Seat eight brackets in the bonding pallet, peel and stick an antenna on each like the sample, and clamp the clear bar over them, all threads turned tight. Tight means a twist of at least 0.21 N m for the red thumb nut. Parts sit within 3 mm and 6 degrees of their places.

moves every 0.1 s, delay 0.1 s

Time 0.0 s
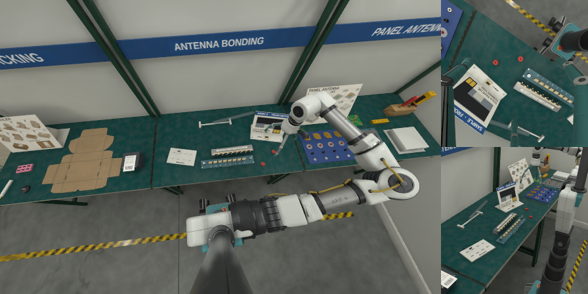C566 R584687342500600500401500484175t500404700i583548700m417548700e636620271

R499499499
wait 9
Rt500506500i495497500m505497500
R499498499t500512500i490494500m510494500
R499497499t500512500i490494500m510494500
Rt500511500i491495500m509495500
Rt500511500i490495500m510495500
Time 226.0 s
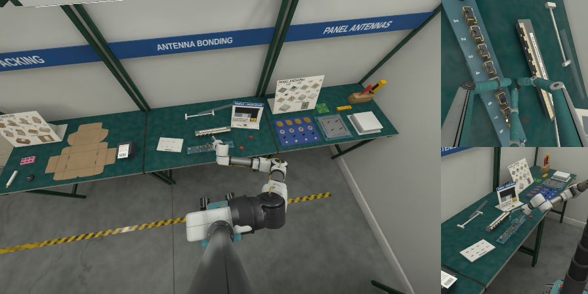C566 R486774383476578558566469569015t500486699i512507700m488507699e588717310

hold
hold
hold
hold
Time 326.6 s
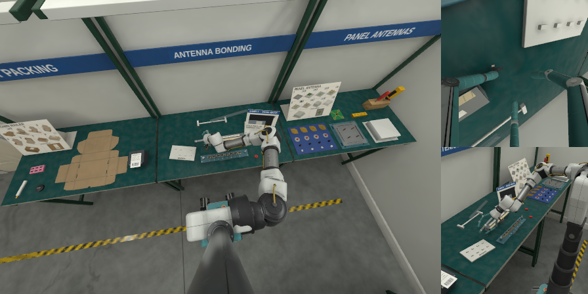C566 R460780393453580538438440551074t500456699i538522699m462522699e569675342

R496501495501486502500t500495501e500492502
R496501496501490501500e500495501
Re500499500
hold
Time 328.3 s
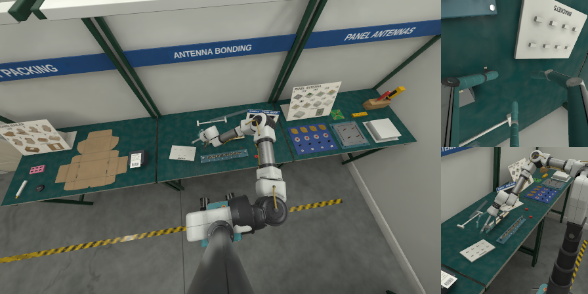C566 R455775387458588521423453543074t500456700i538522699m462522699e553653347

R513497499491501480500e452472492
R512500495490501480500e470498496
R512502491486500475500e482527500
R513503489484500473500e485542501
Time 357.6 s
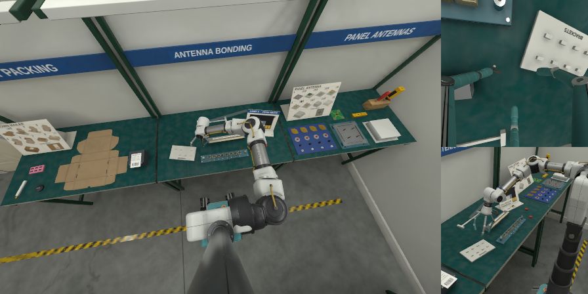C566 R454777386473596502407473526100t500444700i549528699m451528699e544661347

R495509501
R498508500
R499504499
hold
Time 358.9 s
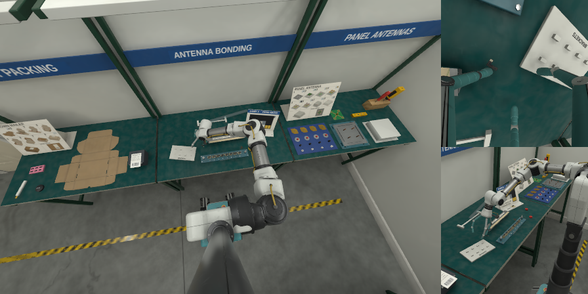C566 R451782387466594504407466512100t500444700i549528699m451528699e546666346

R502500492500516500500
R501500492500518500500
R500499494500514500500
Re501498500
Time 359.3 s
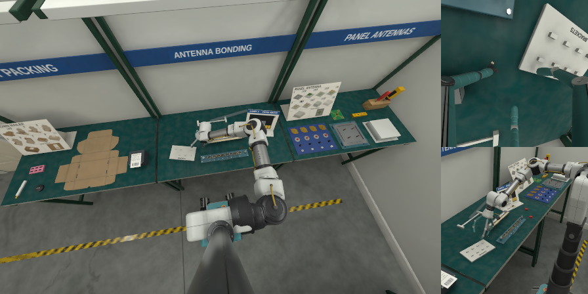C566 R452782386467594509409466525100t500444700i549528699m451528699e547664346

hold
Rt500498500
hold
hold
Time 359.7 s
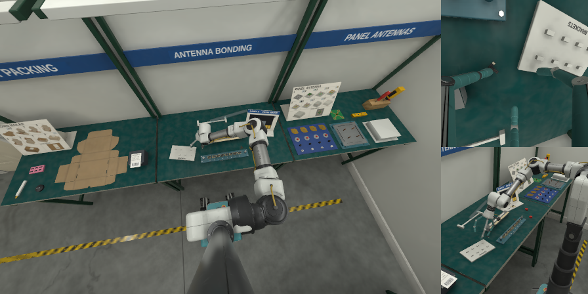C566 R452781385468594511412466532100t500444700i549528699m451528699e547664346

R503491496497505497500
R507483494494511493500
R512479490490520487500
R516481486487527483500t500501500e478478500
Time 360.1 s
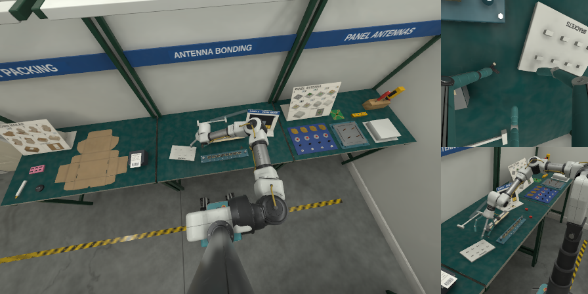C566 R453780385470595511412469536101t500443700i549528699m451528699e547662346

R519484485487531480500
R519486485488532479500
R514490488492523484500
R508493492496514490500
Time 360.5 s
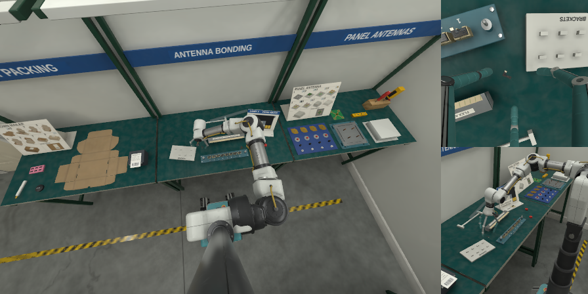C566 R460775380491600503424491564100t500444700i549528699m451528699e540656347

hold
hold
R500499499
hold
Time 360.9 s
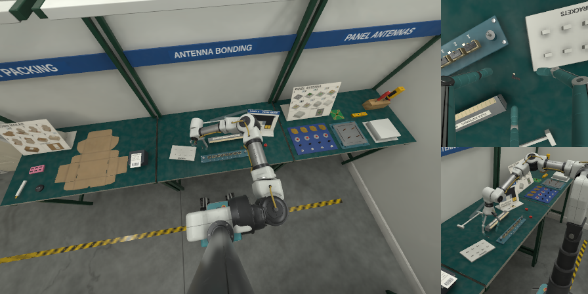C566 R463774379500600500432499573100t500444700i549528699m451528699e537654346

hold
Rt500494501i505503501m495503501
Rt500481502i516509502m484509502
Rt500475501i527516501m473516501
Rt500474499i527516499m473516499
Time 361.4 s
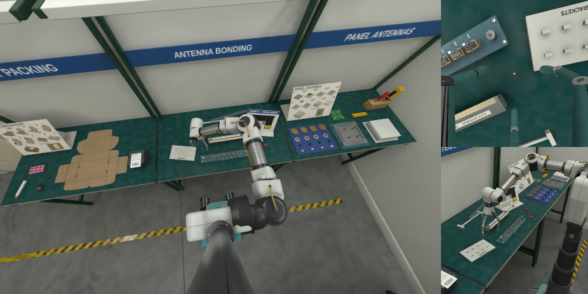C566 R463774379500600500432500573127t500430701i561535701m440535701e536654346

Rt500479498i517510498m482510498
hold
hold
hold
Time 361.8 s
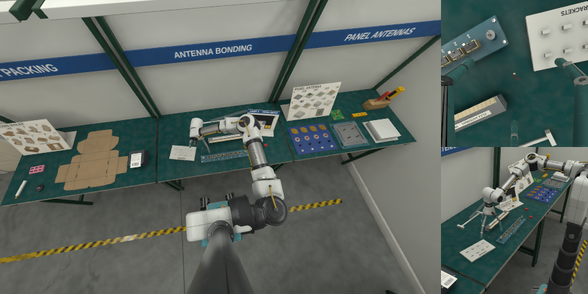C566 R463774379500600500432500573175t500404699i583548700m417548700e536654346

Rt500503500i498499500m503499500
Rt500509500i493496500m507496500
Rt500512500i490494500m510494500
Rt500512500i490494500m510494500
Rt500512500i490494500m510495500
Rt500512500i490494500m510495500
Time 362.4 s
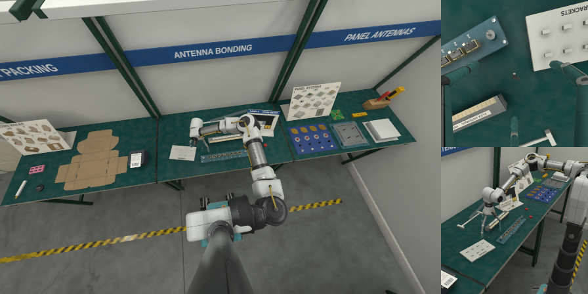C566 R463774379500600500432500573153t500417700i572541700m428542700e536654346

Rt500511500i490495500m510495500
Rt500511500i490495500m510494500
Rt500511500i490494500m510494500
Rt500511500i490494500m510494500
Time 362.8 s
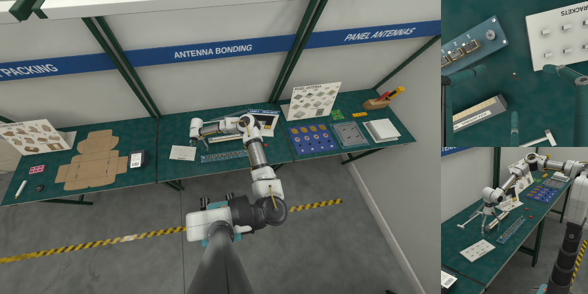C566 R463774379500600500432500573124t500432700i559535700m440535700e536654346

Rt500512500i490494500m510494500
Rt500512500i490494500m510494500
Rt500512500i490494500m510494500
Rt500512500i490494500m510494500
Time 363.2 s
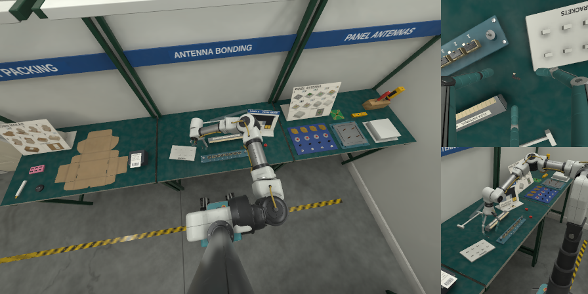C566 R463774379500600500432500573093t500448700i546527700m453527700e536654346

Rt500512500i490494500m510494500
Rt500512500i490494500m510494500
Rt500512500i489494500m510494500
Rt500512500i489494500m511494500
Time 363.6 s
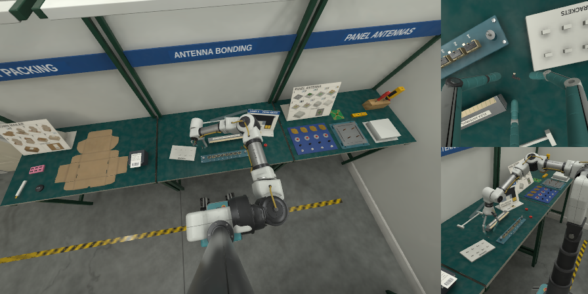C566 R463774379500600500432500573063t500464700i533519700m466520700e536654346

Rt500513500i489494500m511494500
Rt500513500i489494500m511494500
Rt500506500i489494500m511494500
Rt500506500i495497500m505497500
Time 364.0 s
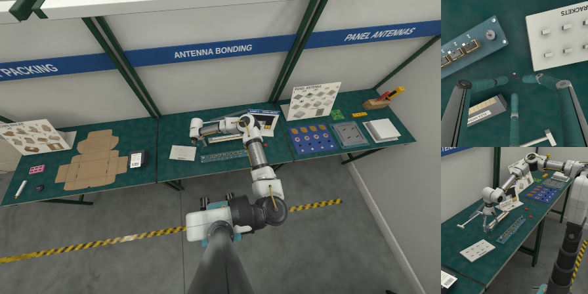C566 R463774379500600500432500573031t500481700i520512700m480512700e536654346

Rt500503500i496497500m505497500
Rt500505498i495497498m504497498
Rt500509497i488493496m511493496
Rt500499500i499500500m501499500
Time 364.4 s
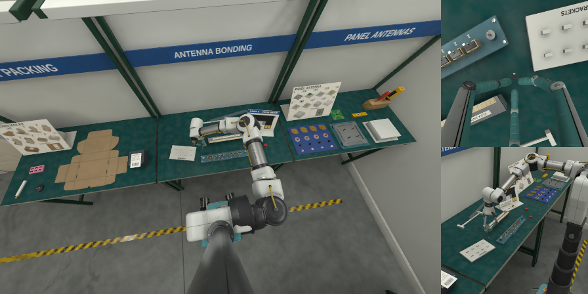C566 R463774379500600500432500573014t500487699i512507699m488507699e536654346

Ri503502502
Rt500495502i506503502
hold
hold
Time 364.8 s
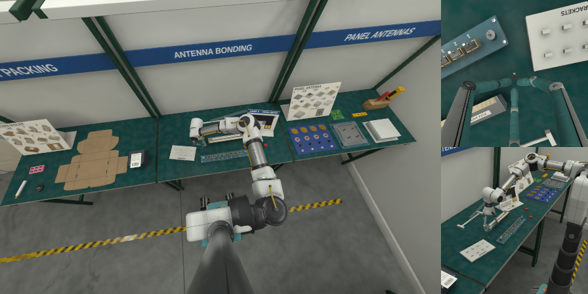C566 R463774379500600500432500573013t500487699i511506699m489506699e536654346

R499506499t500505500i496498500m503498500
R499513499t500509497i490494496m510494496
R499520498t500502500i499499500m501499500
R499522499t500504499i495497499m505498499
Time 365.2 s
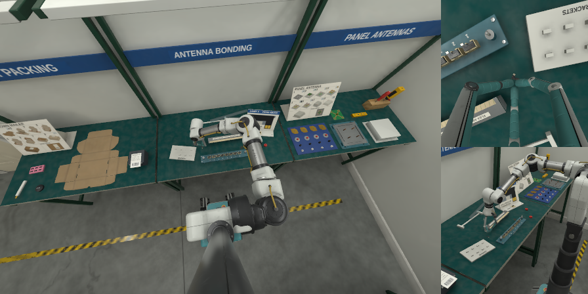C566 R463776379500600500432500573000t500493698i506503698m495503698e536656346

R499522499t500512496i485492494m514492494
R499520499t500501500i498499500m502499500
R499514499t500497501i503502501m497502501e494510498
hold
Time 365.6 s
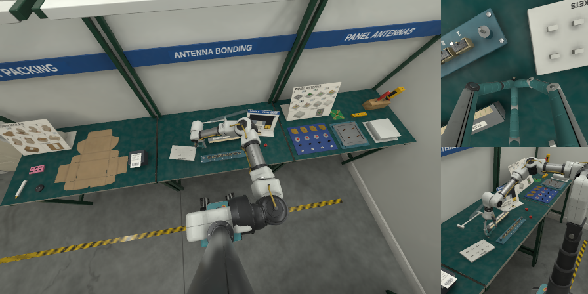C566 R463783379500600500432500573000t500493699i505503698m495503698e534661346

R499502499m498501501
hold
hold
R500502499
R500504499
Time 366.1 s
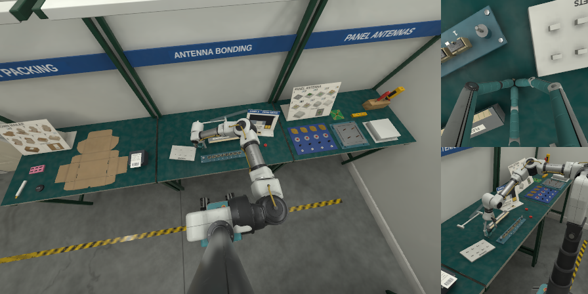C566 R463785379500600500432500573005t500491699i508504699m492504699e533662345

R500506499
R499505498500499500500
R497503496500489500500
R495501494500478500500
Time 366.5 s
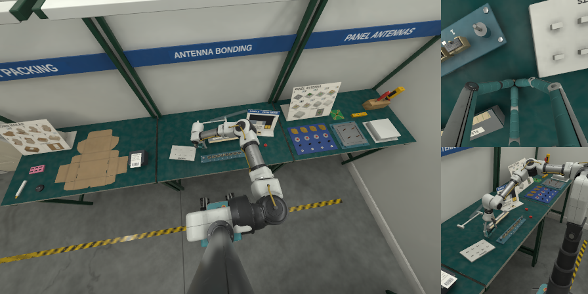C566 R463786379500600500431500573005t500491699i508504699m492504699e533663345

R493501492500469500500
R491501491500465500500e493503499
R491501491500465500500
R491500490500466500500m501502501
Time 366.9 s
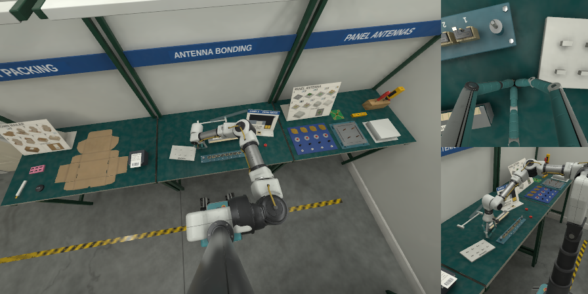C566 R461786377500600500413499549005t500492699i508504699m492503699e532664345

R492500490500468499500
R493500490500472500500t500499501m501503501
R495501492500480500500
hold
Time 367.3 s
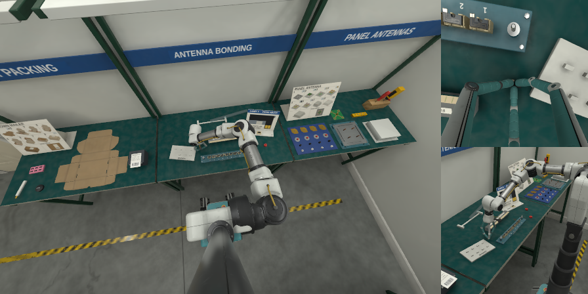C566 R459786375500600501402500518005t500491700i508504699m492504700e531664345

R498501496
hold
hold
Rm500502500
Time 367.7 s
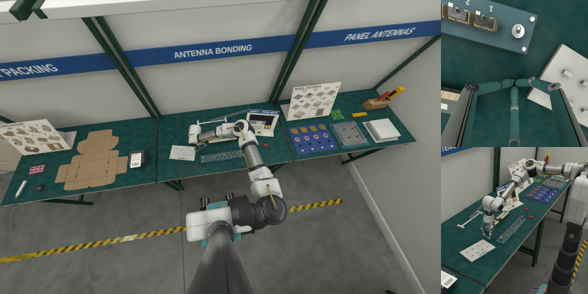C566 R459786374500600501401500511005t500491700i508504699m493505700e531664345

hold
R498501496499498500500t500500499
R497501492499489500500
R495501486500480500500e496499500
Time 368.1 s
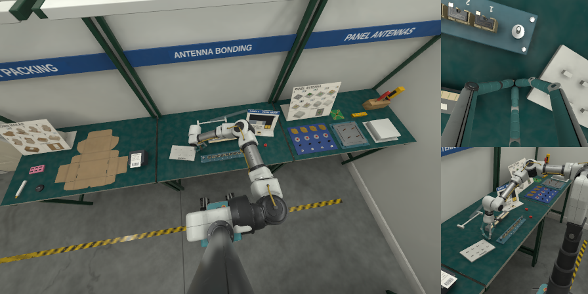C566 R459786374500600500401500510005t500491699i508504699m492505699e531664345

R494500482500476500500m501501500
R494500479500476500500t500500501
R494500479500481500500t500502500i496498499m504498499
R495500479500485500500t500507497i490495496m510494496
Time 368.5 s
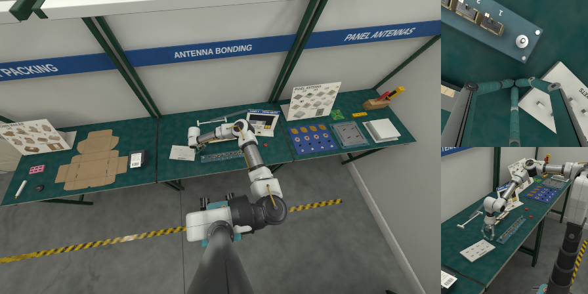C566 R457786369500600500401500487005t500491699i508504699m492505699e531663345

R494500479500489500500t500510496i487492494m513491494
R494500479500492500500t500505498i494496498m508496497
R493499479t500497502i504502502m497502502
R493499480
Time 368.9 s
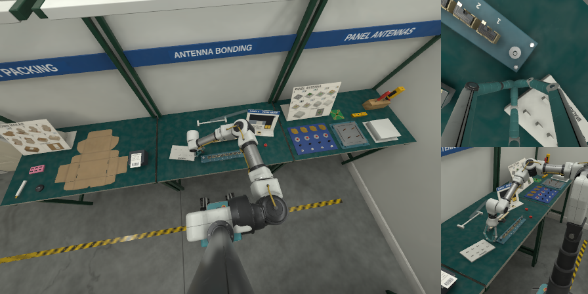C566 R456786363500600500403500475000t500494698i505502698m495502698e531663345

R494500480i503502501m498502501
R495500480e495497499
R496501479499498500500
R498501479499496500500m499501500
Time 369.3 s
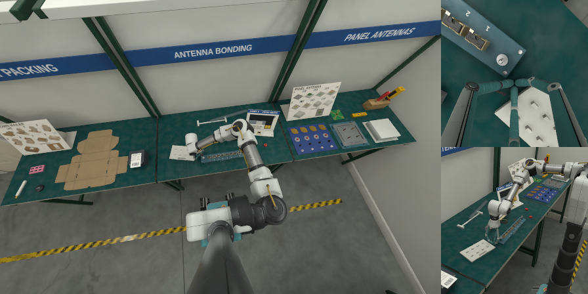C566 R454786357500600500404500473004t500491699i508504699m492504699e530662345

R498501479500494500500
R499501479500494500500
R500501479500495500500t500499500
R500500478500496500500
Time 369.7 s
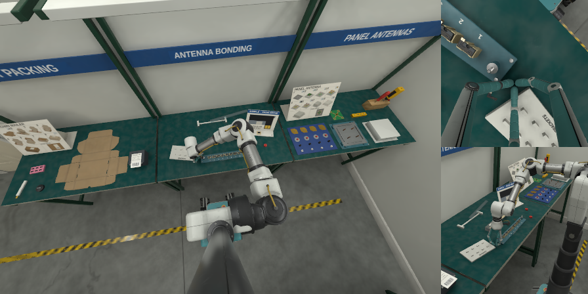C566 R454787352500600500405500468005t500492699i508504699m491504699e529662345

R500500479m501501500
R500500479m501501501
R500500479
R500500479499501500500e497499500
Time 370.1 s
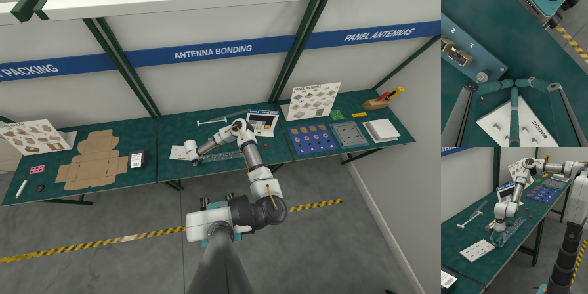C566 R454787345500600501406500465005t500491699i508504699m492505699e529661345

R500501479499502500500
R500501479500503500500m501501500
R499501479500505499500
R499501479500505499500
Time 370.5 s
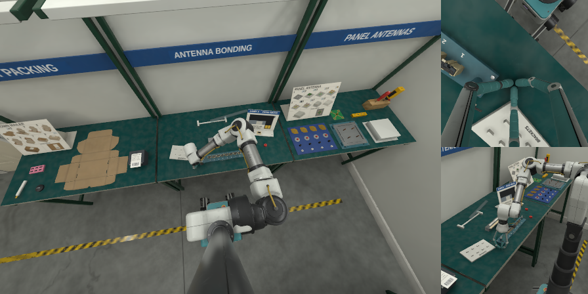C566 R454786339499600500406499467005t500491699i508504699m492504699e529660345

hold
R499500490499503500500m501502500
Rt500501500
hold
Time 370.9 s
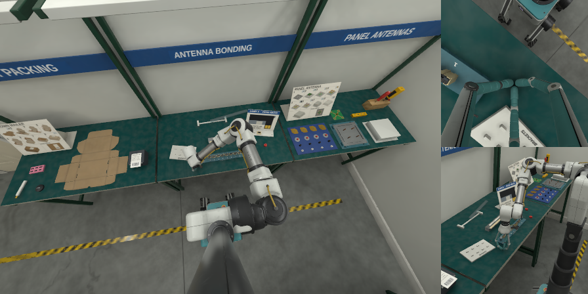C566 R454786335500600500404500471005t500491699i508504699m493505699e528660345

Rm501501501
R499500498500500500500
R499499499m500501501
R499490500t500499500
R498481504
R498477518
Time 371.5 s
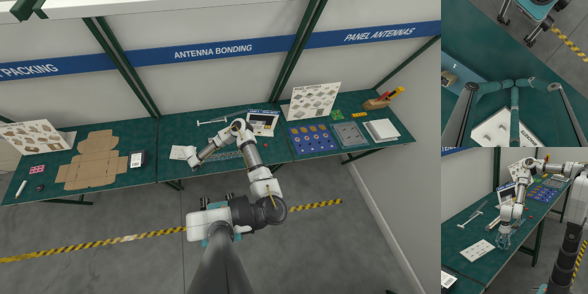C566 R454786335500600500404500471005t500492699i508504699m493505700e528660345

R499480533m500499499e506486502
R501486545500497500500
R501491550500493500500
R501495552500484500500
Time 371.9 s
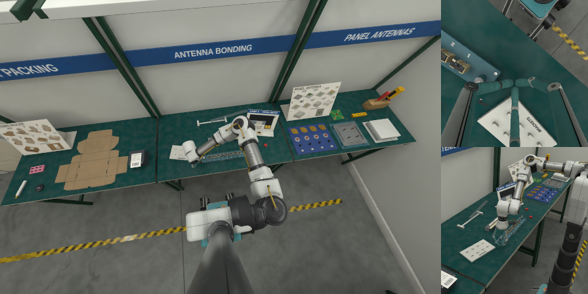C566 R454780343500600500404500471005t500491699i508504699m493505699e530656345

R502499551501476500500
R502502548501469500500e498507499
R502505542501468500500
R501510530501474500500
